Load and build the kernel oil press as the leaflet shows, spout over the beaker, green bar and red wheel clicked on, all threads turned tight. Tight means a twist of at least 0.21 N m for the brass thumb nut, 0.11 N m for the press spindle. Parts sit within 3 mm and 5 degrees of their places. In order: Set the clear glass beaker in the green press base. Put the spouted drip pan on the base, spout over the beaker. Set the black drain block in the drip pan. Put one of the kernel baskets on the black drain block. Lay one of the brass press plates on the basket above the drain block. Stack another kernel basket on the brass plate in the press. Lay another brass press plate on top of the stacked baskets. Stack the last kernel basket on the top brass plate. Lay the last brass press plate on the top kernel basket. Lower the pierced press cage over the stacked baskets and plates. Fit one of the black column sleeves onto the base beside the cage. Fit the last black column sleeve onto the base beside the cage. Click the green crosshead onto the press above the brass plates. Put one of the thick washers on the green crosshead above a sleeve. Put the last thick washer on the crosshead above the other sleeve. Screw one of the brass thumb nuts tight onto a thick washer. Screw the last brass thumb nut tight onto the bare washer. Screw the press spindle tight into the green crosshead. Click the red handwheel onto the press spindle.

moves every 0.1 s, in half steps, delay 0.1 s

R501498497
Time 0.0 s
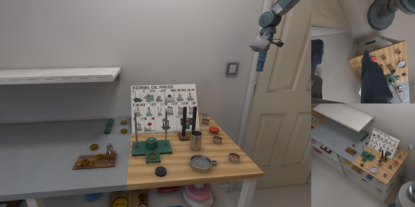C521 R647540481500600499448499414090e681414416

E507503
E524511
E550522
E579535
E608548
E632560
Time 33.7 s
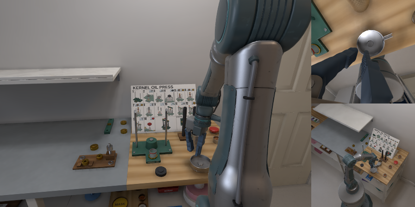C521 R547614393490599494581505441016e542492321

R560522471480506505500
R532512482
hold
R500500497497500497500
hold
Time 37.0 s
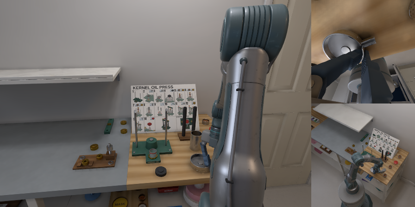C521 R559628388485597479581500441003e550497339

R467446509503520498500
R440442513504532495500
R415444516503544495500
R401452516503552497500
R398462513504556498500
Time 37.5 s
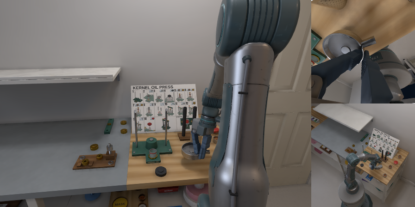C521 R545615392485598485562498421003e544494328

R398468513504558501500
R398472512504560500500
R398474514504560502500
R398478515505562504500
R400482521505562507500
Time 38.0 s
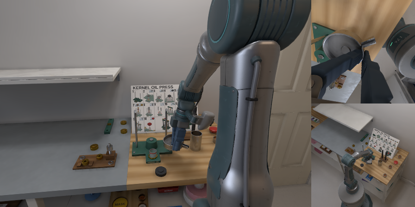C521 R519608396483598497514500401003e539492319

R400486526504562508500
R403494538501560510500
R408500549502556510500
R421510564501552510500
R439518572502546510500
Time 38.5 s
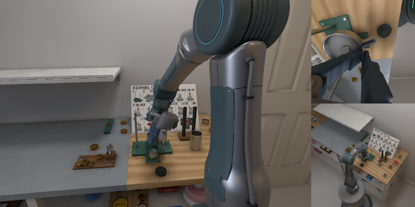C521 R495607405480597509461501408003e535493322

R462522568502534508500
R480518553503522505500
R494508528502512503500
hold
hold
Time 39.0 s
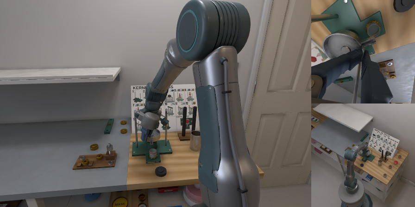C521 R487611418477596514441498419003e529496334

R502498499502500499500
hold
hold
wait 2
R503496498
R504496499
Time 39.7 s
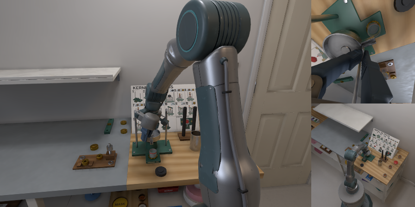C521 R487612418478596515441499419003e529496335

hold
hold
hold
R503504498502498499500
R503510498504496499500
R503512498
